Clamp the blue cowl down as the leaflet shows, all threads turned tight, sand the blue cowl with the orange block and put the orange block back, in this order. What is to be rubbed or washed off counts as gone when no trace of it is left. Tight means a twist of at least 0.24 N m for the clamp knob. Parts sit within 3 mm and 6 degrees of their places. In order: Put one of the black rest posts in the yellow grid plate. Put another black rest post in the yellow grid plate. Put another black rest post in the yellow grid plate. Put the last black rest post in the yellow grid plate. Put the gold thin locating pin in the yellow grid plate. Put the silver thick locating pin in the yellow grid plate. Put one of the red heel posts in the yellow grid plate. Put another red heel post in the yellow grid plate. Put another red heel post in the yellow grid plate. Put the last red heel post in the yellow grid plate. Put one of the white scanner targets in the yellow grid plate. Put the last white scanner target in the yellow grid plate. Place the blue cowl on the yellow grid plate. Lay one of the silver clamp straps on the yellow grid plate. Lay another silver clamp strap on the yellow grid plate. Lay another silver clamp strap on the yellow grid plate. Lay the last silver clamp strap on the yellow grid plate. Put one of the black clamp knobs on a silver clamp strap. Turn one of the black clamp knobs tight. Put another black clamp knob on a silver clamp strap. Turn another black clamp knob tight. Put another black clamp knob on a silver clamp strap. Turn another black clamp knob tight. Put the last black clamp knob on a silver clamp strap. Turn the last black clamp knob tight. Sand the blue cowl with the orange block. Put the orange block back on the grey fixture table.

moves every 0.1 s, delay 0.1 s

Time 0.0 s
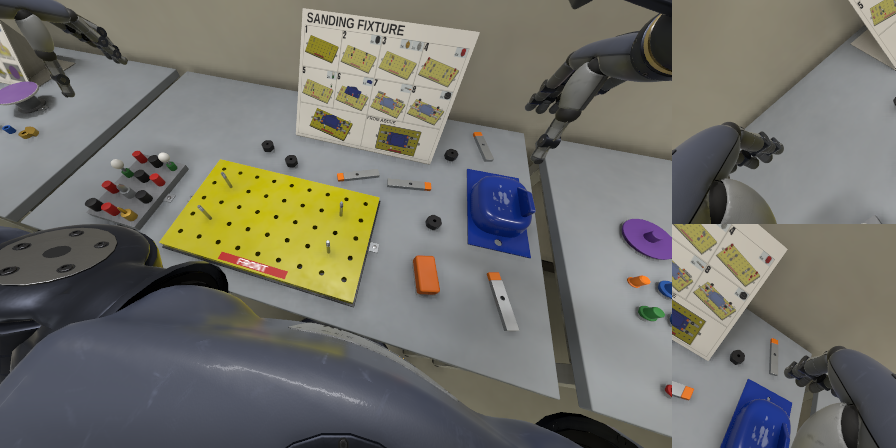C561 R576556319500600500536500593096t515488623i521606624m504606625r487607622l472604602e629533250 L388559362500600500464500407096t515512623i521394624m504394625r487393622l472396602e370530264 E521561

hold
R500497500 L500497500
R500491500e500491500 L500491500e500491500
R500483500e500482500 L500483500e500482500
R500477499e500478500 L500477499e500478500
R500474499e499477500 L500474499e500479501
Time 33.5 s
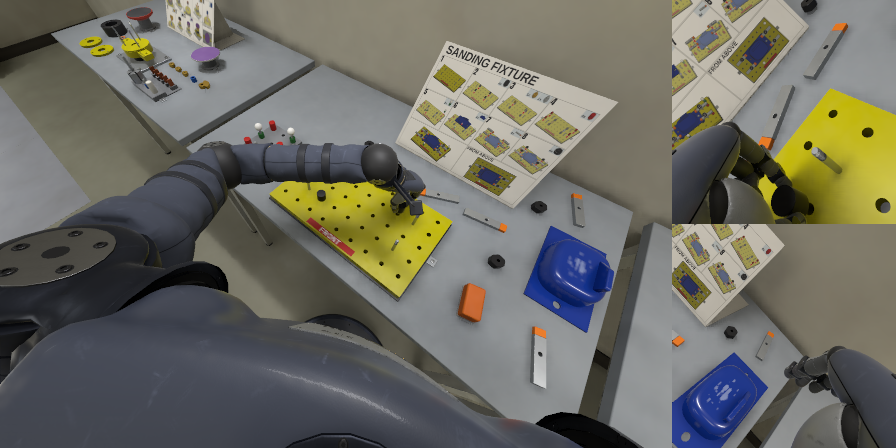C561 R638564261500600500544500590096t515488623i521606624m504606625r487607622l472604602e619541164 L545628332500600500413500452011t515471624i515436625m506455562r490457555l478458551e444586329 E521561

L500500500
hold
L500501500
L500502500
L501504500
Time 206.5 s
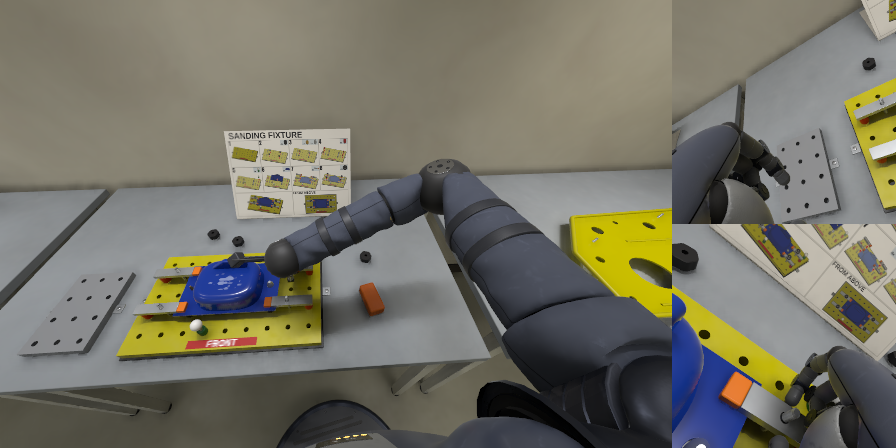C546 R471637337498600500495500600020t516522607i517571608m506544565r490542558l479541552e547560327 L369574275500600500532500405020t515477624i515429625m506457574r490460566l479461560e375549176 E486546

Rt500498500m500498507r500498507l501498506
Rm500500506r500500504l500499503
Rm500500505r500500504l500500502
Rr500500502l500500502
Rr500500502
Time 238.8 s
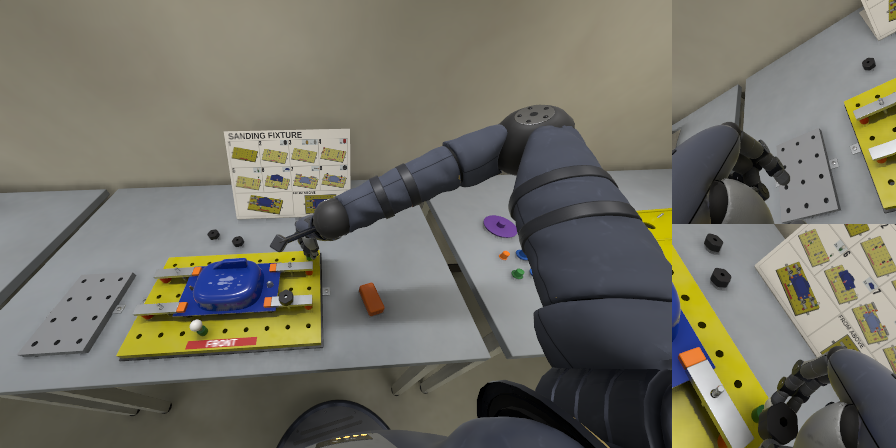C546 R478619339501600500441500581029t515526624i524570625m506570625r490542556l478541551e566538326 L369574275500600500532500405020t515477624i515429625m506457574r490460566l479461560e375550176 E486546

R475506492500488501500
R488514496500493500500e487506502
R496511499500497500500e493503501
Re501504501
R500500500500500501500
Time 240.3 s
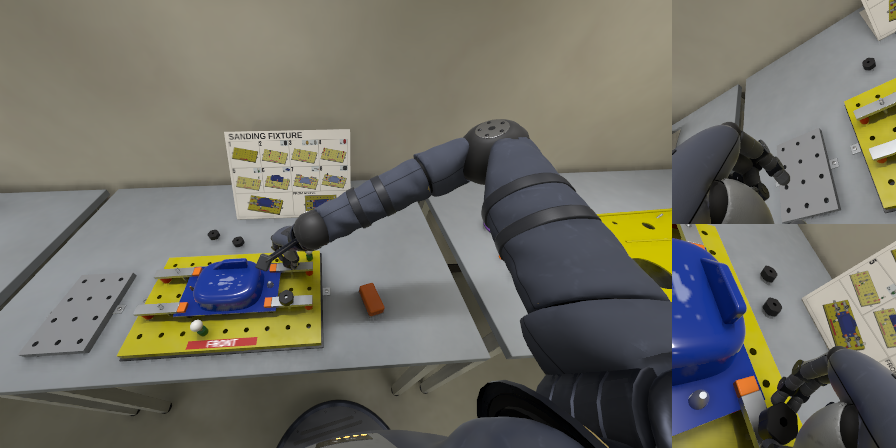C546 R470627336499600501432499573029t515526624i524570625m506570625r490543556l478542550e561544327 L369574275500600500532500405020t515477624i515429625m506457574r490460566l479461560e375550176 E486546

R500501500
R500503500
R500505500t501510498i499494499m500494498
Rt500504500i500498500m500498500
R500501500t500499500i500501500m500501500
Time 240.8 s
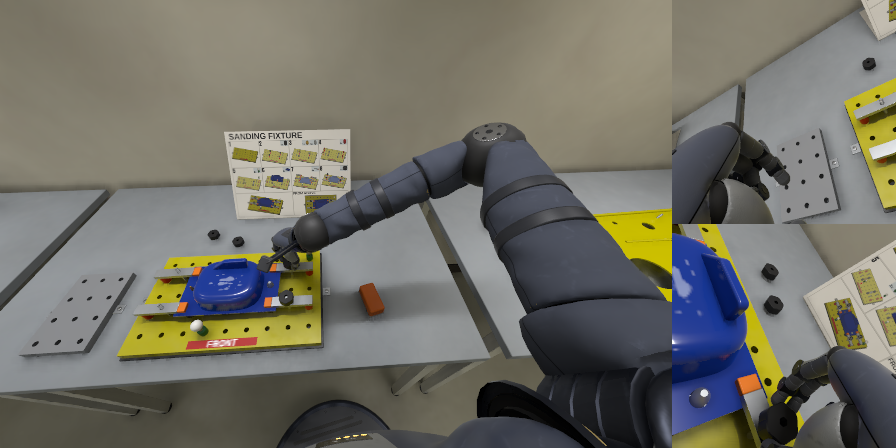C546 R470628336499600501432499573032t516524624i524571625m506571625r490543556l478542550e560545327 L369574275500600500532500405020t515477624i515429625m506457574r490460566l479461560e375550176 E486546

Rt500498500i500502500m500503500
Rt500497500i500504500m500504500
hold
Rt500498500i500502500
Rt500498500r500498504l501498504
Rt500498500l500499503
R501499499t500498500r500498507l501498506e497494499
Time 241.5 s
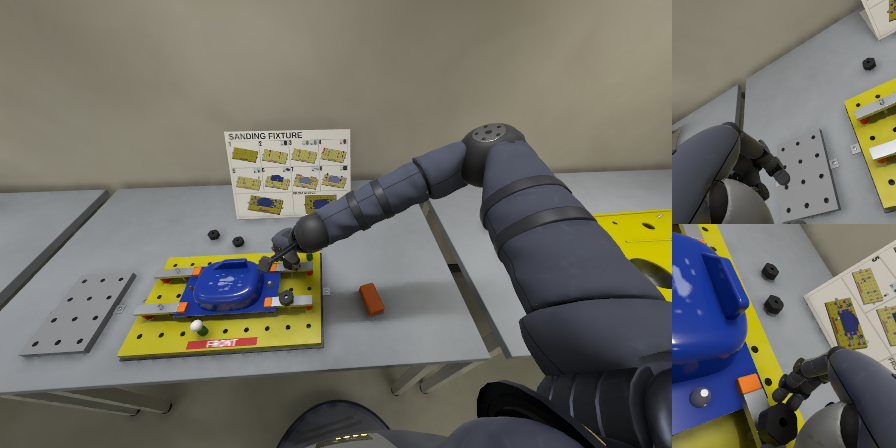C546 R470629336499600501432499573038t515521624i524574625m506574625r490542558l478541552e560546327 L369574275500600500532500405020t515477624i515429625m506457574r490460566l479461560e375550176 E486546

R504498499499500499500l500499503e500493499 Le500499500
R510498501r500500502l501498503
R517499504r500500502l501499502
R519501503r500500502
R518501500l500500502
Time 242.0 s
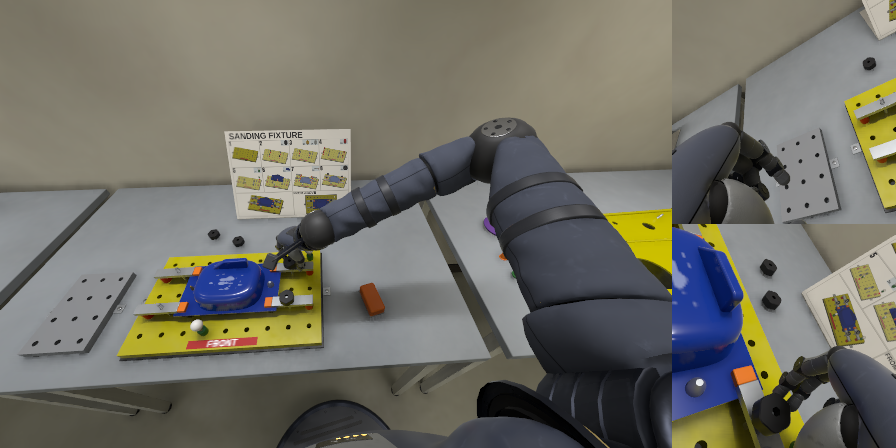C546 R476628337500600500432500573043t515520624i525581626m506574625r490541564l479538558e566543326 L369574275500600500532500405020t515477624i515429625m506457574r490460566l479461560e375549175 E486546

R515500495i499492499r500500502
R510500490i499490499
R505500485i499489499
R499500481i500489499l500501500
R493500479i501492499e492499502
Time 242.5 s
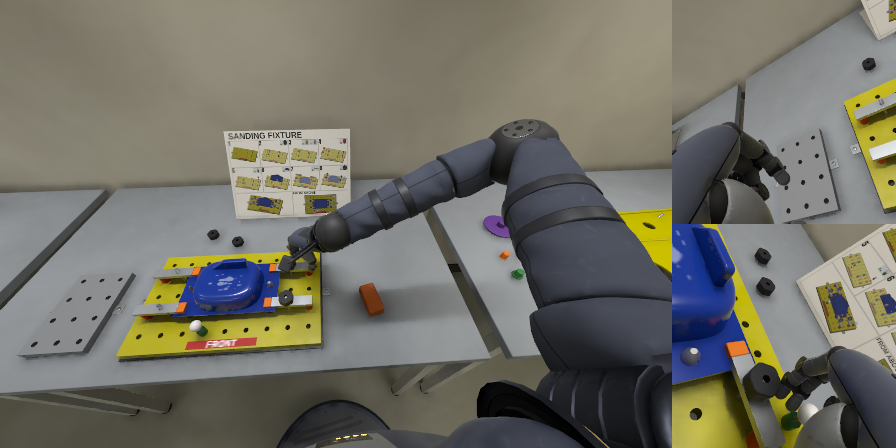C546 R481628333500600500433500574038t515520624i521571625m506574625r490541566l478539559e569544326 L369574275500600500532500405020t515477624i515429625m506457574r490460566l479461560e375549175 E486546

R486499479i503497500
R482500483i502503501
R479502485i502505501 L498501500
R477503490i501505501m503509503
R478504498i500505501m502513504
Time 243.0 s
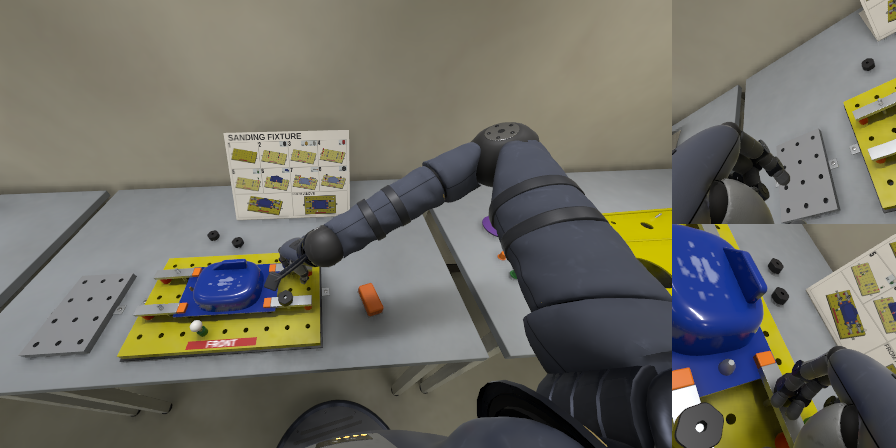C546 R473627326499600501432499573033t515520624i524570625m506565622r490541566l478539559e561546328 L369575275500600500532500405020t515477624i515429625m506457574r490460566l479461560e375549176 E486546

R483504505m502515504
R489503511m501514503e490498500
R496501514i500501500e495496499 L502499502
R502499515m499498500
R508499515m499495499
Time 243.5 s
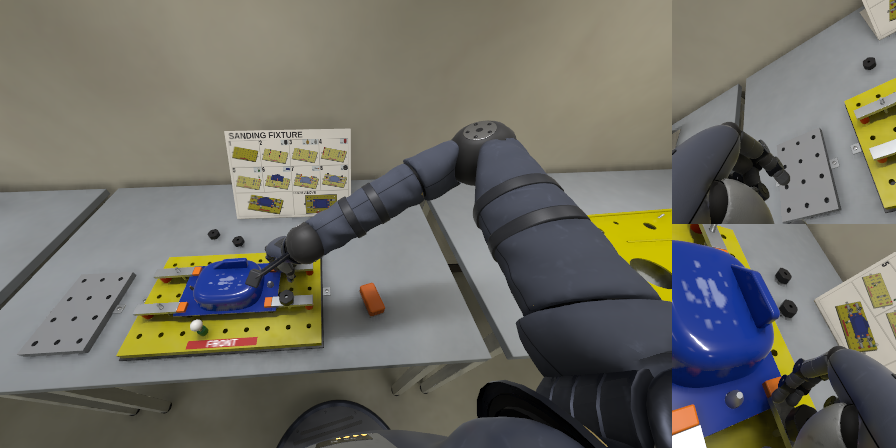C546 R468627330500600500432500573043t515520624i524574626m508581626r490541566l478539559e557544327 L369573275500600500532500405020t515477624i515429625m506457574r490460566l479461560e375549176 E486546

R513499514m499494499l501500501
R517500513
R518500511m499494499
R518501506i499496499m499495499
R517501500i498493499m500499500
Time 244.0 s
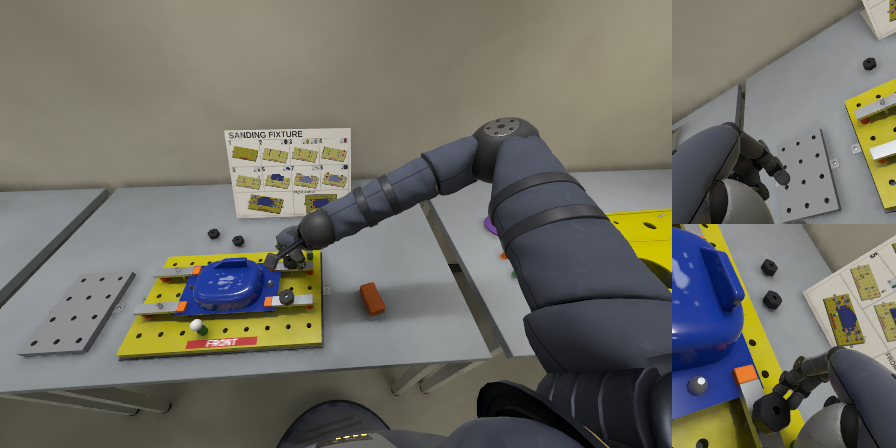C546 R476627337500600500432500573043t515519624i525581626m506573625r490541566l479539560e566543326 L369574275500600500532500405020t515477624i515429625m506457574r490460566l479461560e375549176 E486546

R514501494i498491499
R510501490i499490499e507497499
R505500485i500489499m500501500
R500500481i501490499
R493500479i501494499
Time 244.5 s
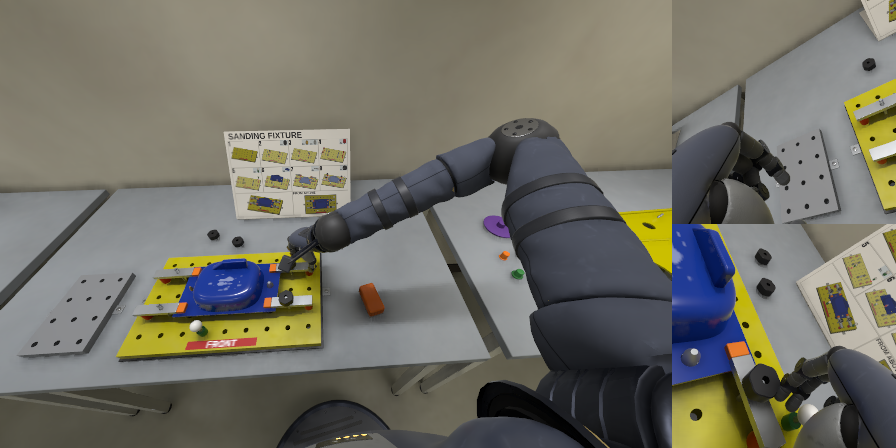C546 R481628334500600500433500574038t515519624i521571625m506574625r490541566l479539560e569544326 L369574275500600500532500405020t515477624i515429625m506457574r490460566l479461560e374549175 E486546

R486500478
R482500483i502504500 L498501498
R479501485i502505501
R478503490i501505501m501509503
R479504497i500505501m502512504e480500502
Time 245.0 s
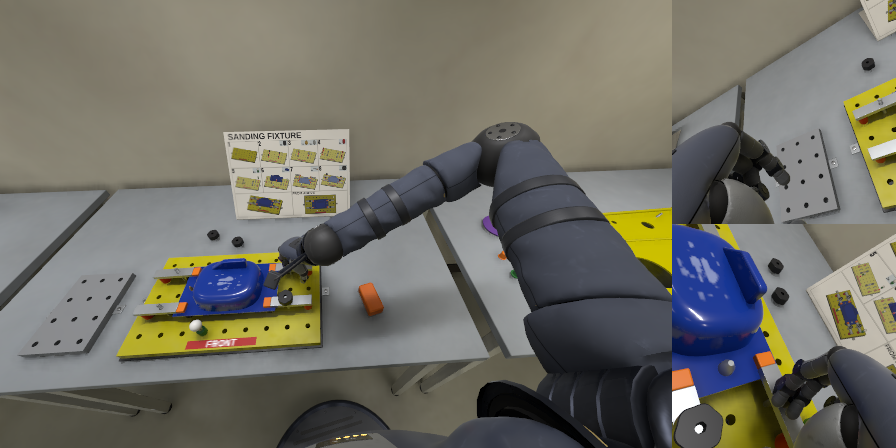C546 R474627326499600501432499573033t515520624i524570624m505565622r490541566l479539560e561546328 L369574275500600500532500405020t515477624i515429625m506457574r490460566l479461560e374549176 E486546

R483504504m502514504 L499501503
R489504511m502514503 L500500503
R496502514m501508501
R502499515m499499500
R508499514m499495499
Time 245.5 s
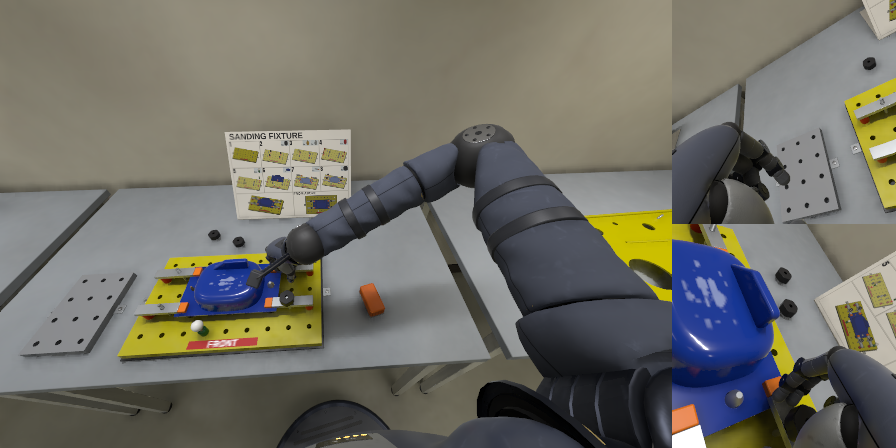C546 R468628331500600500432500573043t515520624i524574625m507581626r490541566l479539560e558546327 L369575275500600500532500405020t515477624i515429625m506457574r490460566l479461560e375549175 E486546

R513500514m499494499
R516500513m499494499
R517500511m499494499
R512501506m499495499e508495498
Ri499494500m500499500e501497499
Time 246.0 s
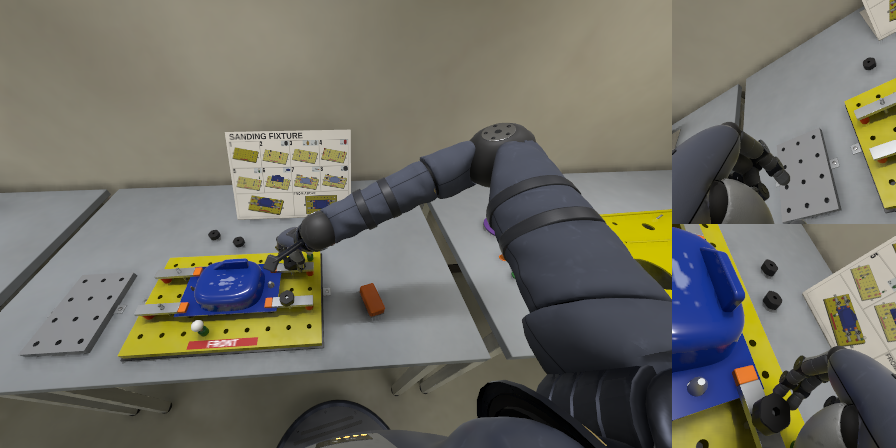C546 R475628338500600500432500573042t515519624i524579626m506573625r490541566l479539560e565544327 L369574275500600500532500405020t515477624i515429625m506457574r490460566l479461560e375549175 E486546

Ri499493500m500501500
R501500498i499492499
Ri499491499
R508501498i499491499
R514500497i499490499
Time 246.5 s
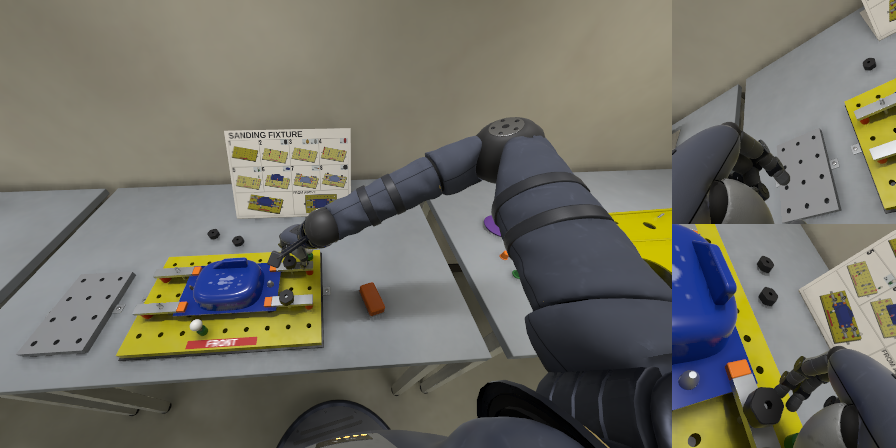C546 R475627338500600500432500573042t515519624i524578626m506574625r490541566l479539560e566543326 L369574275500600500532500405020t515477624i515429625m506457574r490460566l479461560e375549176 E486546

R514500493i499489498
R510500489i499489498
R505500484i500490498
R499500482i501496500
R492500480i502499500
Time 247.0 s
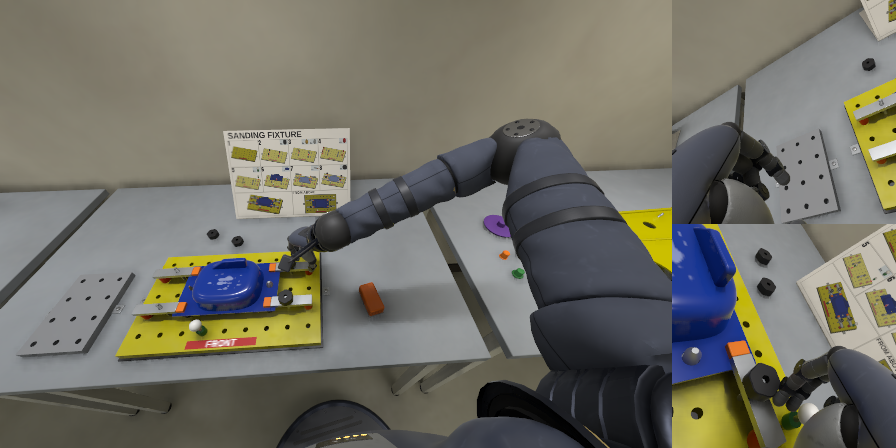C546 R480627333500600500432500573036t515519624i522566624m506574625r490541566l479539560e570544326 L369573275500600500532500405020t515477624i515429625m506457574r490460566l479461560e374549176 E486546

R488500481i502503501
R485501484i502507501e482501503
R480501486i501507502e478500503
R478502491i500506501m502508503
R479504497m502511504
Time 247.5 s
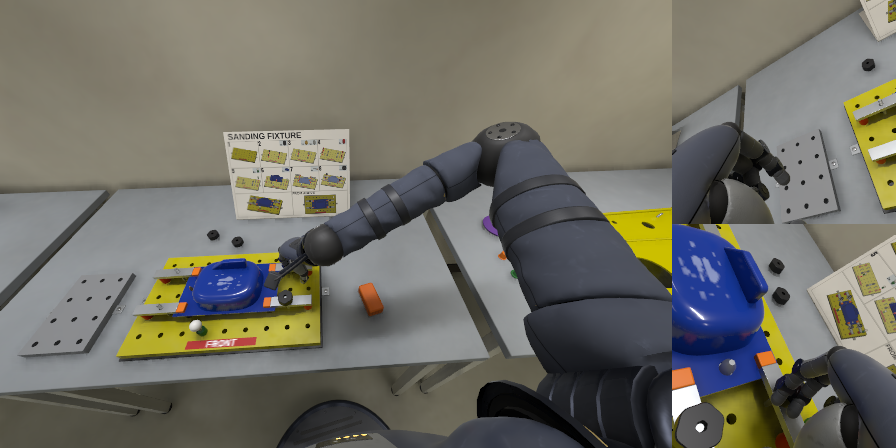C546 R473627326500600500432499573035t515520624i524573626m506566622r490541566l479539560e561545328 L369574275500600500532500405020t515477624i515429625m506457574r490460566l479461560e374549176 E486546

R483504504m502513504
R489503511m502513504
R495501515m501508501
R502499514m499500500
R509499514m499495499
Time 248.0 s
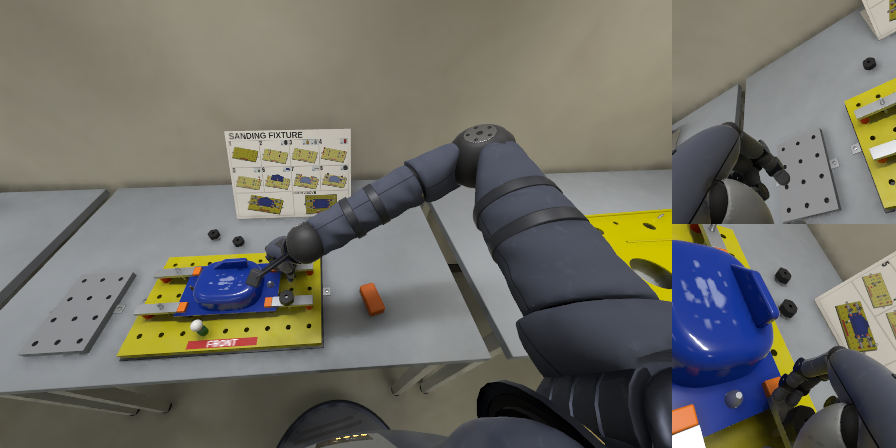C546 R468628330500600500432500573043t515520624i524574625m508581627r490541566l479539560e558546327 L369574275500600500532500405020t515477624i515429625m506457574r490460566l479461560e375549175 E486546

R513499515m499494499e515495499
R516500513m499494499e513495498
R517501510m499494498
R518501506m499495498
R519501501i498493499m500499499
